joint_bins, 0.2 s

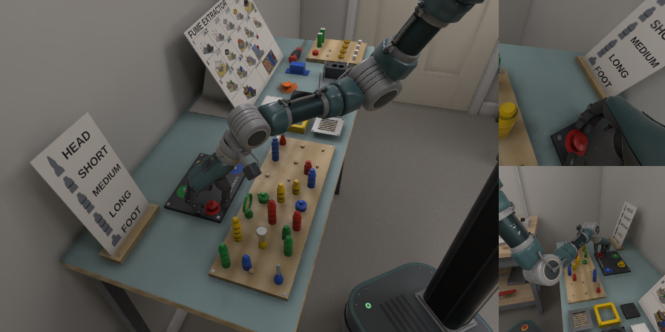R joints 10 21 -8 88 11 -59 17, 563 -258 845, 0 -1 -100, 99 -14 0, 35, tips 16 22 124, 24 72 125, 6 72 125, -10 40 66, -21 39 59. Torso joints 840. Base. Camera 639 293 1487, -22 -69 -69, -93 36 -7

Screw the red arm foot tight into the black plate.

128 128 128 128 128 128 128 72 128 133 128 128 123 128 128 125 128 128 128 128 128 128 128 128 128 128 128
